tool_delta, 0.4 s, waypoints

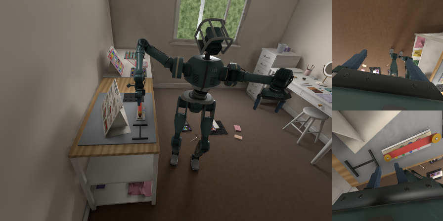R -158 727 1091, 0 100 0, 6 0 100, 38. L 605 506 770, 0 100 0, -99 0 14, 110. Base. Camera 906, 4 59 81, 100 -7 0

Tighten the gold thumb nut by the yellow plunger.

done
